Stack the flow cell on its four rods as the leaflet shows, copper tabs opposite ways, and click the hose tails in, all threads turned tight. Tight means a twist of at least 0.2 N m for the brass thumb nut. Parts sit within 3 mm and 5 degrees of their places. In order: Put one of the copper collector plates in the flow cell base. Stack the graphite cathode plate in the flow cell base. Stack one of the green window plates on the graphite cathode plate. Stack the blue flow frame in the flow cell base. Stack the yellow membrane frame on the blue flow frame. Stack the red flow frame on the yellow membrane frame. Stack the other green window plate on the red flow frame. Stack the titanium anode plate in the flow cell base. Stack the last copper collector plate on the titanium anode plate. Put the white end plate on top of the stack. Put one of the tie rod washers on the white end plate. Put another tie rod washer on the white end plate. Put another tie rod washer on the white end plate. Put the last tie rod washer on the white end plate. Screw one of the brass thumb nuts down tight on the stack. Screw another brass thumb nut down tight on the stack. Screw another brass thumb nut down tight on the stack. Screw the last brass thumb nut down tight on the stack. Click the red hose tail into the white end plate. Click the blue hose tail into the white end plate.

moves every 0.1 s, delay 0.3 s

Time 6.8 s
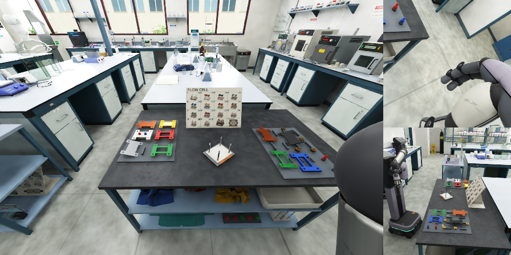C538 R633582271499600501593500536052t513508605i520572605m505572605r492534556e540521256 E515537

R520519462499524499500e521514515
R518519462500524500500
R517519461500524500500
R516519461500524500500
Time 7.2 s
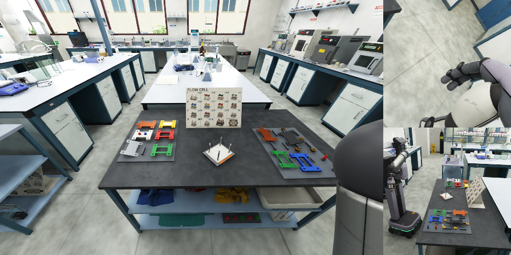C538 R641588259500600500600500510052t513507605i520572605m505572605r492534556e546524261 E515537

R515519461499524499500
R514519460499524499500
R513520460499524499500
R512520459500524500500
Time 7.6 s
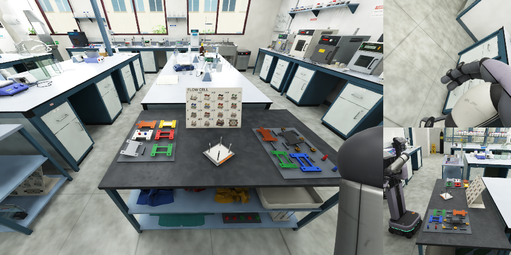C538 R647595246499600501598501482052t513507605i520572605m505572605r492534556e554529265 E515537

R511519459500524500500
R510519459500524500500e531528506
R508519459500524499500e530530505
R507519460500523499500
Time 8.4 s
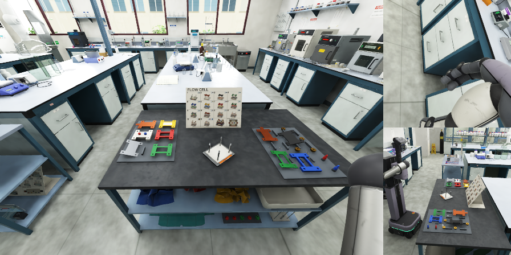C538 R655609219500600501574501433052t513507605i520572605m505572605r492534556e573545270 E515537

R502520461500524499500
R501520461500524500500
R501519461500524500500
R500519462500524500500
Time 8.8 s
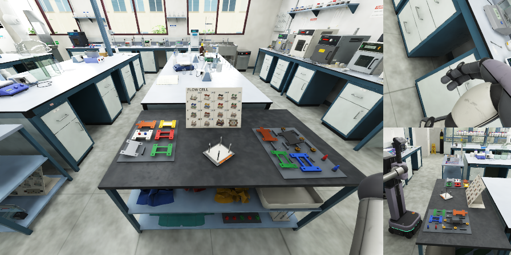C538 R657616205500600500552500415052t513507605i520572605m505572605r492534556e583555268 E515537

R499519462500524500500
R499519464500524499500e523529478
R498518466500524499500
R497517468500523500500
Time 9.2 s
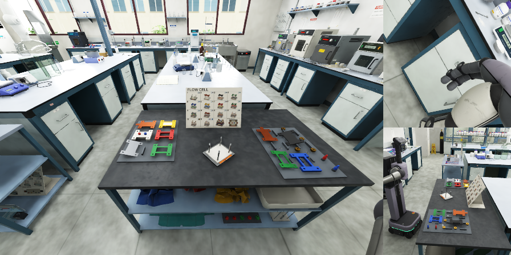C538 R658622193500600501527501404052t513507605i520572605m505572605r492534556e592564263 E515537

R497518468500523500500
R497518467500522500500
R496517468500520500500
R496514474500516500500
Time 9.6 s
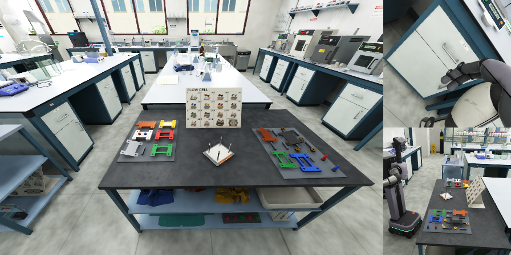C538 R658629181500600501499501400052t513507605i520572605m505572605r492534556e600573256 E515537

R497507484
R498503493
hold
hold
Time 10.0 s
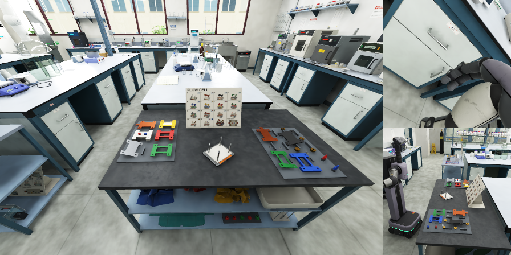C538 R657635171500600501477501403052t513507605i520572605m505572605r492534556e605579246 E515537

hold
hold
hold
R499498501
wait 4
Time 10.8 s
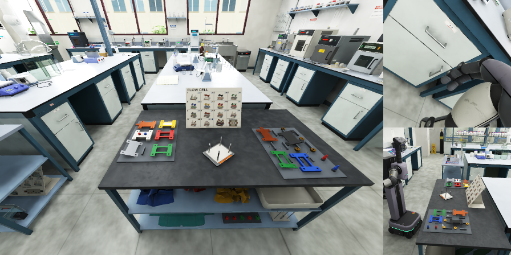C538 R657635170500600501476501403052t513507605i520572605m505572605r492534556e606580244 E515537

B499498503
B498496508
B497492513
B497488519
B496485526
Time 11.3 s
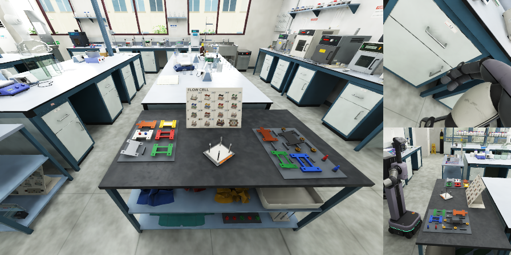C538 R657635170500600501476501403052t513507605i520572605m505572605r492534556e606580244 E515537

B494482532
B493478537
B492475542
B491472547
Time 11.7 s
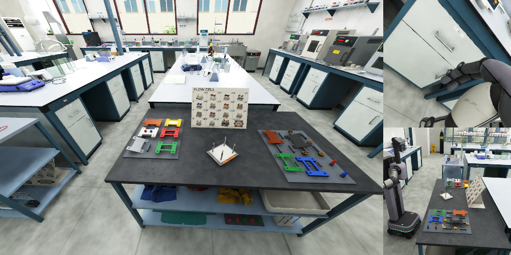C538 R657635170500600501476501403052t513507605i520572605m505572605r492534556e605580243 E515537

B491469552
B490466557
B489463562
B489461566
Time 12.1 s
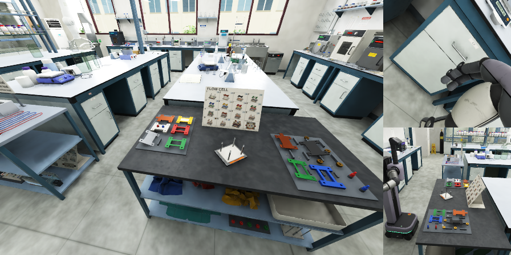C538 R657635170500600501476501403052t513507605i520572605m505572605r492534556e605580243 E515537

B489459569
B488457572
B487455576
B487453579
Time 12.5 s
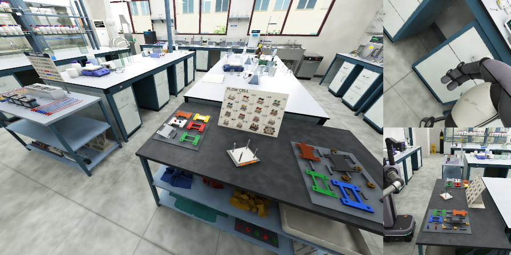C538 R657635170500600501476501403052t513507605i520572605m505572605r492534556e605580243 E515537

B487452581
B487451582
B487450584
B486449585
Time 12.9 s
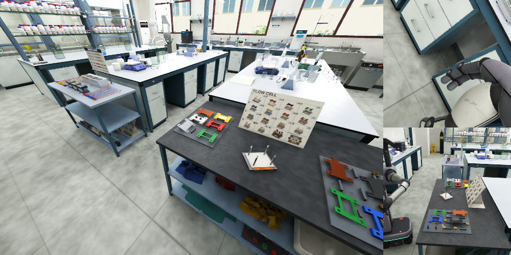C538 R657635170500600501476501403052t513507605i520572605m505572605r492534556e605580243 E515537

B486448586
B486448586
B487449586
B487449585
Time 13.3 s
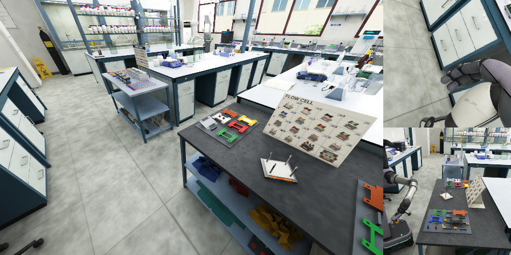C538 R657635170500600501476501403052t513507605i520572605m505572605r492534556e605580242 E515537

B487450584
B487451583
B487452581
B487453578
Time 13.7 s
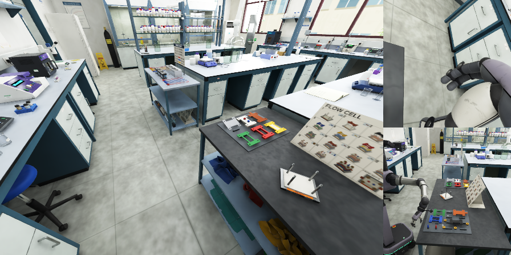C538 R657635170500600501476501403052t513507605i520572605m505572605r492534556e605580242 E515537

B487455576
B488457573
B488459569
B489461565
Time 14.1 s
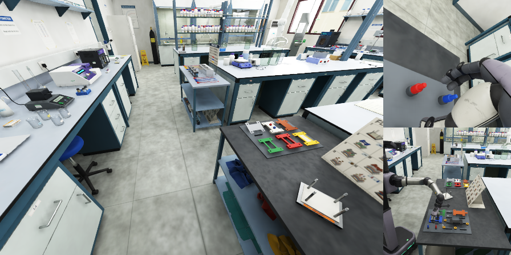C538 R656635170500600501476501403052t513507605i520572605m505572605r492534556e605580243 E515537

B490463562
B490466558
B490469553
B491472547
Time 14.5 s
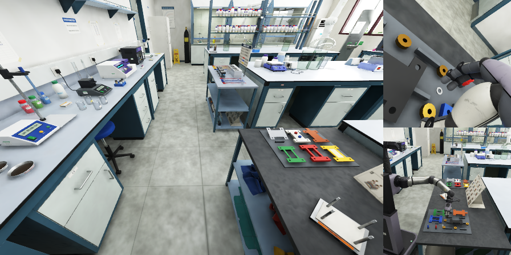C538 R656635170500600501476501403052t513507605i520572605m505572605r492534556e605580243 E515537

B493475542
B494478537
B494482532
B495485526
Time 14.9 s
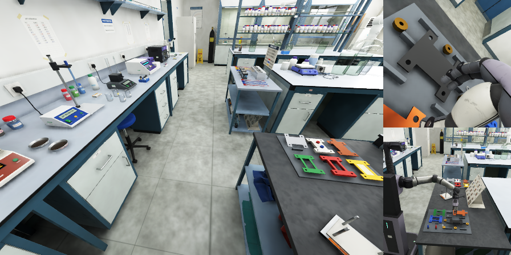C538 R656635170500600501476501403052t513507605i520572605m505572605r492534556e605580244 E515537

B496488520
B497492514
B498496508
hold
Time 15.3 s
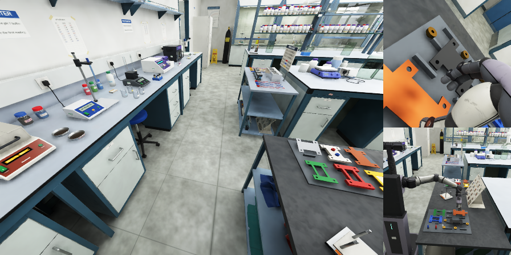C538 R656635170500600501476501403052t513507605i520572605m505572605r492534556e605580244 E515537

hold
hold
hold
E496500
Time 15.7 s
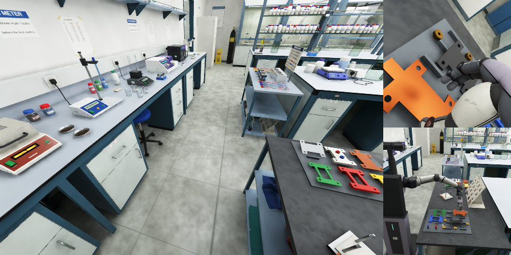C538 R656635170500600501476501403052t513507605i520572605m505572605r492534556e606580244 E515537

E482502
E457505
E427509
E398512
E373515
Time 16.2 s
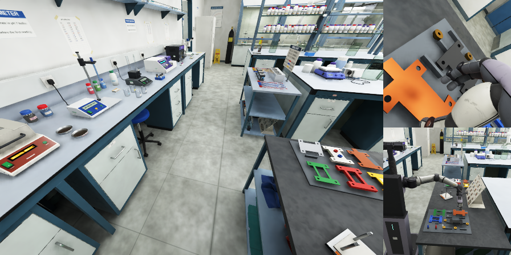C538 R658635174500600501478501403052t513507605i520572605m505572605r492534556e605580246 E514537

E353517
E340518
E334519
E335519
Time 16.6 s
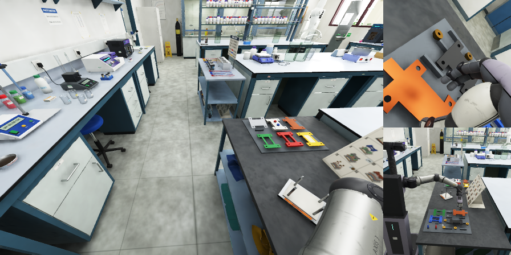C540 R665634236500600500516501401052t513507605i520572605m505572605r492534556e589578284 E492540

E344518
E361516
E383513
E411510
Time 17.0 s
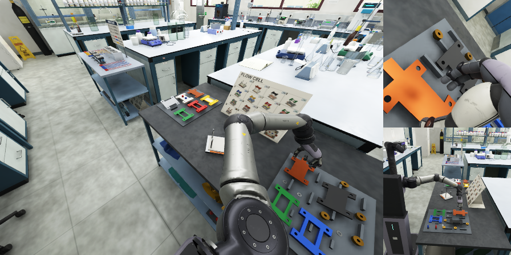C545 R618632339499600500576501435052t513507605i520572605m505572605r492534556e530576327 E451544

E443507
hold
hold
hold
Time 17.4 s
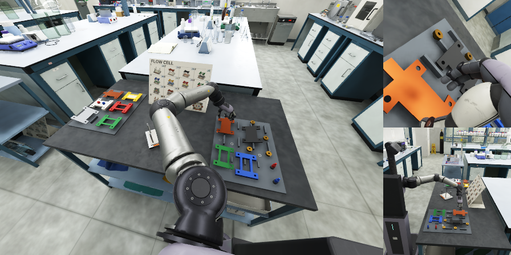C549 R542630384499600500599501484052t513507605i520572605m505572605r492534556e472575328 E420548

hold
hold
hold
R501500499
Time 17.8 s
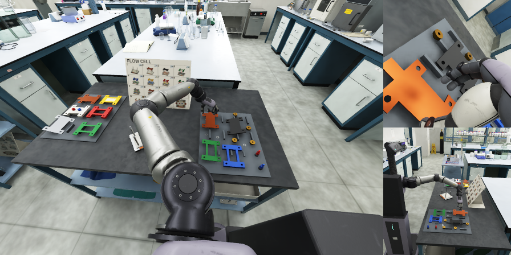C549 R525630388499600500600501494052t513507605i520572605m505572605r492534556e462574324 E414549

R506508499500501500500
R511516498500502500500
R512522498
R509523499
R504522499
R501520499
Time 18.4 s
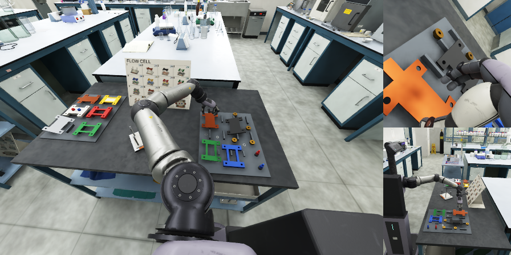C549 R527632388499600500600500493052t513507605i520572605m505572605r492534556e463575325 E414549

R500513499
R500506499
hold
hold
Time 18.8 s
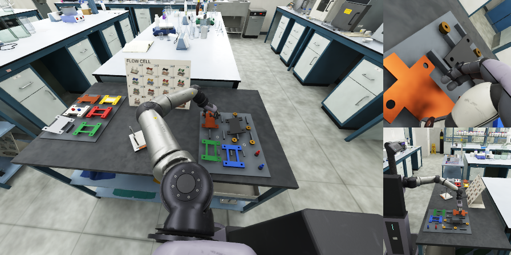C549 R529640387499600500600501492052t513507605i520572605m505572605r492534556e466578326 E414549

hold
hold
R500500499
hold
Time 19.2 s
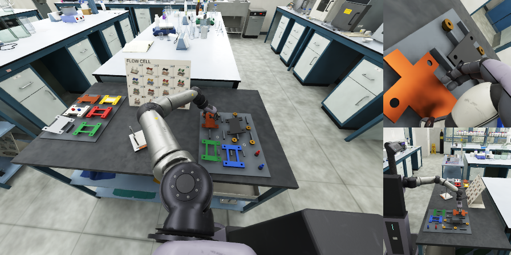C549 R529642388499600500600501492052t513507605i520572605m505572605r492534556e466579327 E414549

hold
R500500499
Ri500496500m500495500
hold
Ri500501500m500499500
Rt500509500i500498500m500498500r500500499
Rr500500498
Ri500497500r500500497
Ri500496499m500496499
Rt501506499i500495500m500495499r500500498
